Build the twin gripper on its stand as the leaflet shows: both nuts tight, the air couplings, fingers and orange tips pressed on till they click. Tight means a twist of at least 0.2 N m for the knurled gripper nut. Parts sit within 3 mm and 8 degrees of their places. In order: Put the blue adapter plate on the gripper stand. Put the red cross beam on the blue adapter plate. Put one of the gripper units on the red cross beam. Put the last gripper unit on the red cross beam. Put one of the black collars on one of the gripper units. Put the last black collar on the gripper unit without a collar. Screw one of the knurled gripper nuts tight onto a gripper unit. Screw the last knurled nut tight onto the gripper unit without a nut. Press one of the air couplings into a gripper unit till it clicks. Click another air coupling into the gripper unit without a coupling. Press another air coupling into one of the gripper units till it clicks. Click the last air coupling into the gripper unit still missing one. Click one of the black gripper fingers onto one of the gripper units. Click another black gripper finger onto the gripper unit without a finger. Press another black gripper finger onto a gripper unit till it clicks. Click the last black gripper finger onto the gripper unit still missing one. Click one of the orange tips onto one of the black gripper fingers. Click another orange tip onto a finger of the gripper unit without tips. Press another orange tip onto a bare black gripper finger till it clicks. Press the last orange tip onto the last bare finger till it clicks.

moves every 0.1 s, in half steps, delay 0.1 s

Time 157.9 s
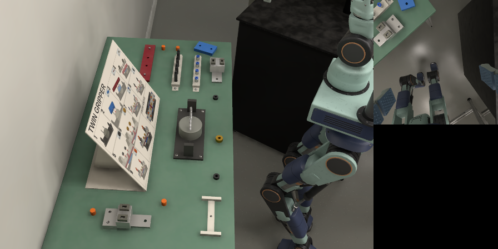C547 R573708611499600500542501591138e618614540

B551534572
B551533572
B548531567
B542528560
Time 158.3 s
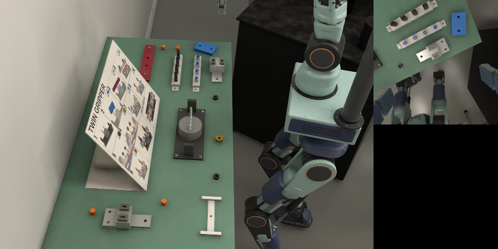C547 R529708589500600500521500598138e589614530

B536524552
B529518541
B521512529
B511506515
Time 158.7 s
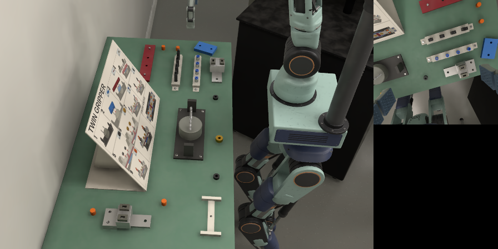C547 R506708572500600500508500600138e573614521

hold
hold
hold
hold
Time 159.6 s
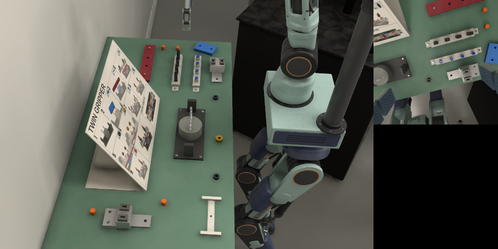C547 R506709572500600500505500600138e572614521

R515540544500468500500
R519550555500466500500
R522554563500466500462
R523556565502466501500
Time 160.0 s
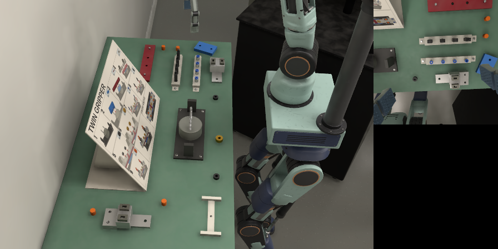C547 R509719583500600499479501598138e565616526

R524558568502466501500
R524560568502464501500
R525562571502464501500
R526562569502466501500
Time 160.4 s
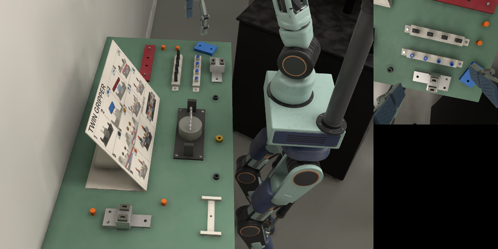C547 R515732598500600499453501588100e557621536

R526562569502466501500
R524564570502464501500
R524566568502464501500
R525568566502466501500
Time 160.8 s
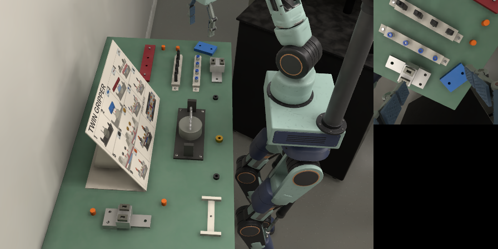C547 R520746613500600499431500573100e551628550

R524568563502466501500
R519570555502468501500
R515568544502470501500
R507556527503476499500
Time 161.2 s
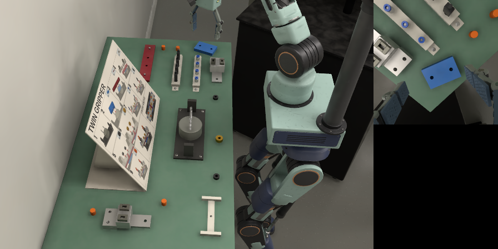C547 R525762626500600499415500553100e550638564

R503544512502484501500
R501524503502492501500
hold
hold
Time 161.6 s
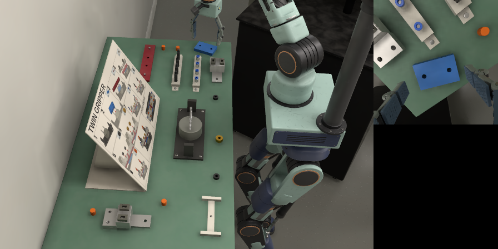C547 R526770629500600500410500543100e549642567

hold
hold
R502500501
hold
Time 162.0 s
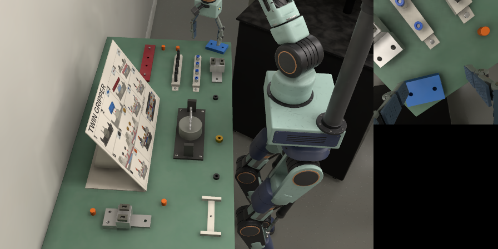C547 R526770629500600500410500544100e549641567

hold
hold
R520502505500502500500
R540504509
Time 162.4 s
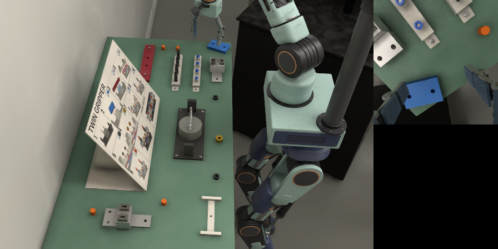C547 R528770629500600500410500544100e550641568

R553506513500504500500
R553512513500504500500e517502512
R540524509
R524534506500502500500
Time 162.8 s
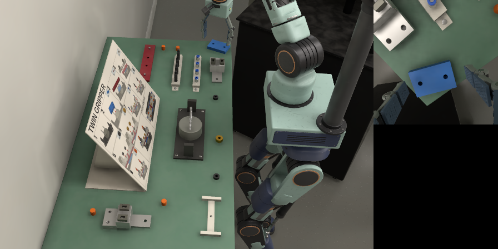C547 R538773632500600500411500546100e554642571

R510538502
R502534501
R498520499
hold
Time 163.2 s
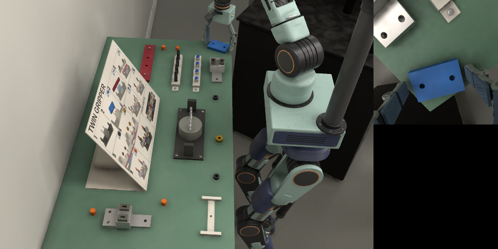C547 R540780632500600500412500547100e554645574

R500500500
R500500500500500500474
hold
hold
hold
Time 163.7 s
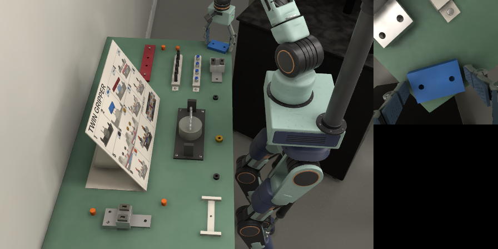C547 R540780632500600500412500547093e553645574

hold
hold
hold
hold
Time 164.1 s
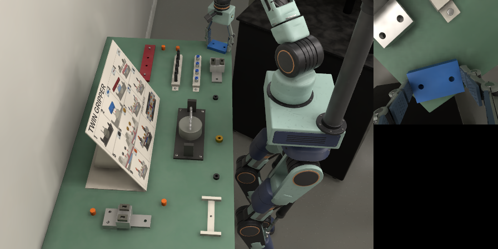C547 R540780632500600500412500547083e553645574

R500474496500504500500
R498448486500510500500
R489432460500518500500
R481430435500524500500
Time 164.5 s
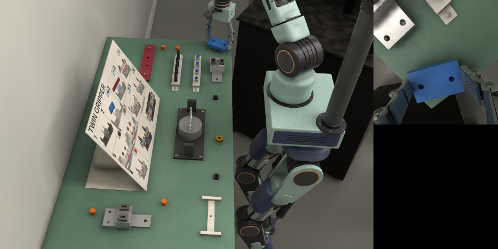C547 R539772630500600500414500552083e554639567

R476440417500524500500
R474452407498524499500
R475460403498524499500e498458422
R474464401498524499500
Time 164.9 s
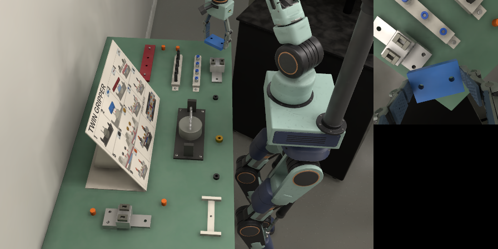C547 R534760611499600501426499567083e555627549

R472468400498524499500
R472472400498522499500
R471474397498522499500
R473474398497522501500
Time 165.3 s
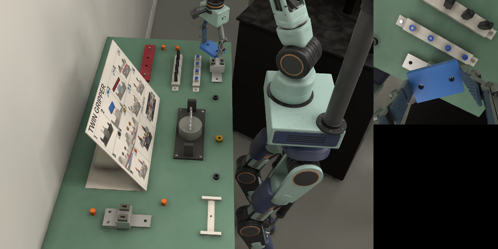C547 R528754589500600501439499579083e559619533

R473476398497522501500
R473478398498522499500
R471480397498524499500
R471482397497524501500
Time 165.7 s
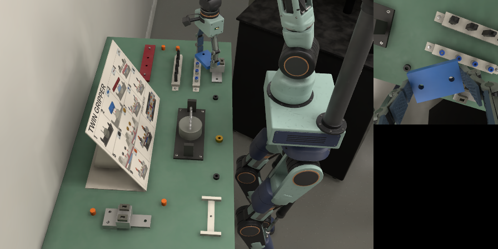C547 R522748566500600501454499589083e568615522

R473484398497524501500
R474484396497524501500
R472484396497524501500
R474488396498524499500
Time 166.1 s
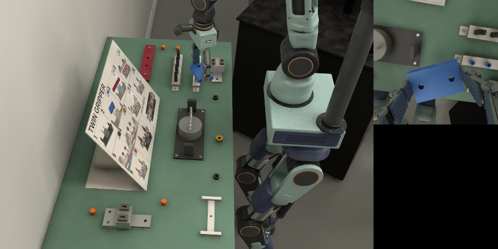C547 R516745543500600501470499596083e574613517

R472490396498524499500
R471494397499524502500
R474502401499526502500
R477512409497528501500
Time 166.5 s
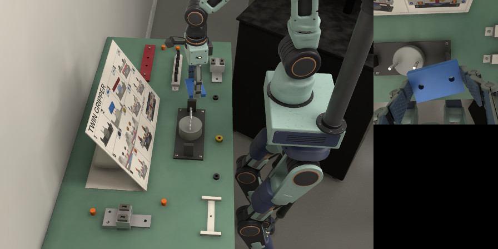C547 R511743520500600502489498599083e574613513

R482524437497524501500
R489530466497518501500
R495520487
hold
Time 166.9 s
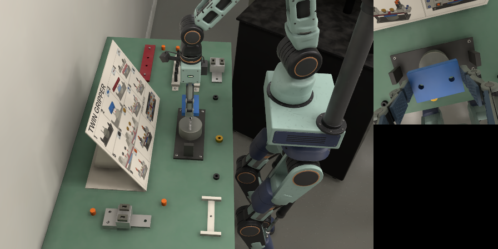C547 R508749508500600501505499600083e568615510

hold
hold
hold
hold
R504510500500504500500
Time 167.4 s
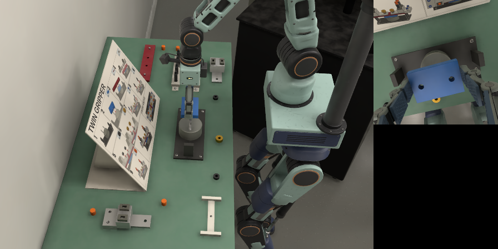C547 R508749508500600500505500600083e568615510

R506518501500506500500
R504518500
R504516500500502500500
R502514501
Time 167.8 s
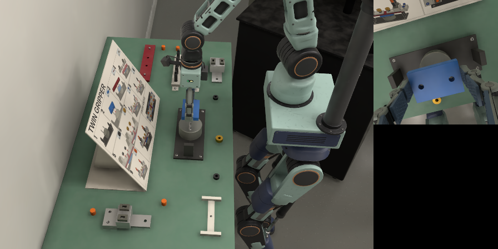C547 R509753508500600500508500600083e565615510

R500510500
R500506500
R501506498
hold
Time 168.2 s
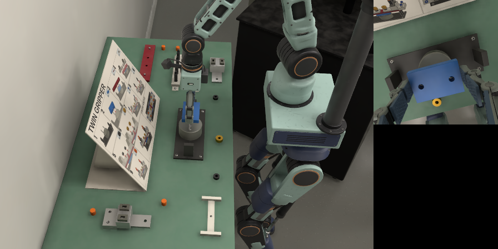C547 R509755508499600501508499600083e563616509

hold
hold
R500512500
R500524500
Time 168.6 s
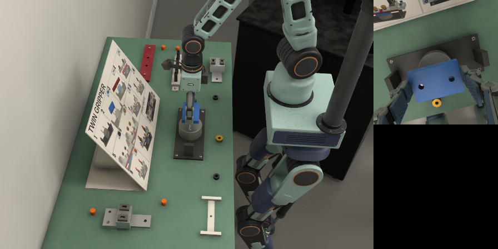C547 R509755509499600501508499600083e563616509

R501532498
R501534498
R501534498
R501528498
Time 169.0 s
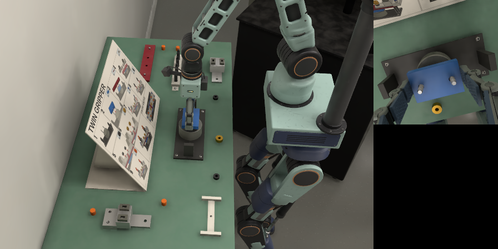C547 R509764509500600501508499600083e555619508

R501520498
R501514498
R501508498
hold
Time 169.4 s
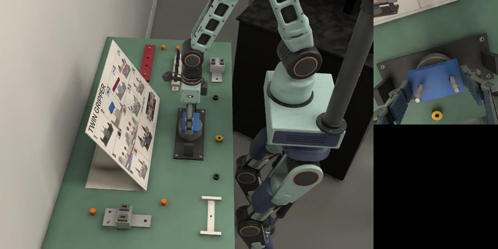C547 R509767509500600500508500600083e551620508

hold
R500498500
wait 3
R500500500500500500510
R500500500500500500509
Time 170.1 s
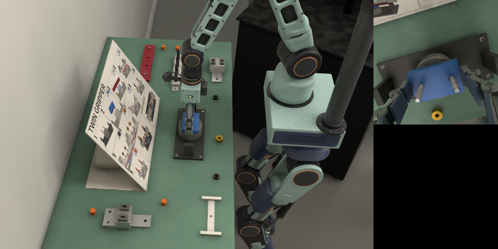C547 R509767509500600501508499600083e551620508

hold
hold
R500492500
R500472500500504500500
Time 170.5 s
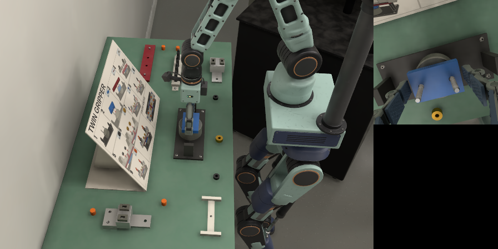C547 R509767509500600501508499600092e552620508

R499450502500510500500
R492438507498518499500
R483440514498526499500
R472448523500532500500
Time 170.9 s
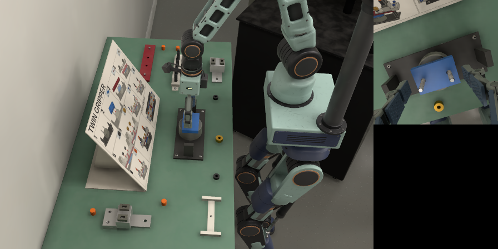C547 R508758509499600500515500599092e560617509

R467458529500534500500
R463468538500536500500
R463476549498536499468
R463484558498536499500
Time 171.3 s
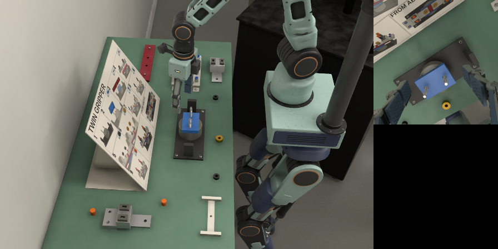C547 R500747517499600499543501590092e563616511

R463490567500536500500
R466496577500534500500
R468502586500534500500
R468506591500534500500
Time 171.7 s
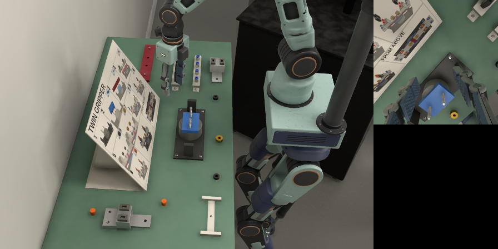C547 R492745532500600498566501575060e555619514

R466510595502534501500
R468514595502532501500
R471518594500530500500
R472520597500530500500
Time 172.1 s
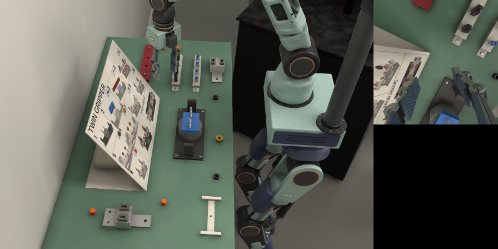C547 R486747551500600498581501558060e546623518

R470522596502530501500
R471522594502530501500
R471524594502530501500
R471528594502530501500
